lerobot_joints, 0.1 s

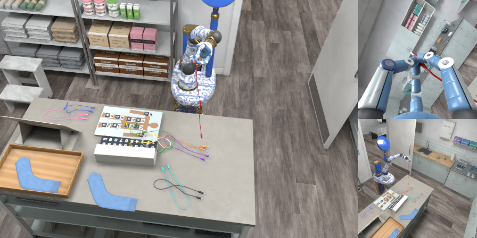R joints -21 9 5 54 -72 50 -123, 620 66 766, 93 -35 7, 7 -3 -100, 1, tips 0 -5 143, 10 1 144, -9 2 144. Torso joints 530. Base. Camera 1872 105 1796, -64 -6 -76, -11 99 1
{"j1.pos": -21.4, "j2.pos": 9.1, "j3.pos": 5.0, "j4.pos": 53.5, "j5.pos": -71.6, "j6.pos": 49.9, "j7.pos": -122.8, "grip.pos": 1, "thumb_x.pos": 0.0, "thumb_y.pos": -5.2, "thumb_z.pos": 142.8, "index_x.pos": 10.2, "index_y.pos": 1.1, "index_z.pos": 144.1, "middle_x.pos": -9.5, "middle_y.pos": 1.9, "middle_z.pos": 144.0, "t1.pos": 530.4, "forward.pos": 0.0, "left.pos": 0.0, "turn_left.pos": 0.0}

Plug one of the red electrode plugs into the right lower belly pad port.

{"j1.pos": -21.4, "j2.pos": 9.1, "j3.pos": 5.0, "j4.pos": 53.5, "j5.pos": -71.6, "j6.pos": 49.9, "j7.pos": -122.8, "grip.pos": 11, "thumb_x.pos": 0.0, "thumb_y.pos": 11.3, "thumb_z.pos": 131.1, "index_x.pos": -16.4, "index_y.pos": -8.7, "index_z.pos": 124.0, "middle_x.pos": 16.4, "middle_y.pos": -9.5, "middle_z.pos": 123.9, "t1.pos": 530.4, "forward.pos": 0.2, "left.pos": 0.0, "turn_left.pos": 0.0}
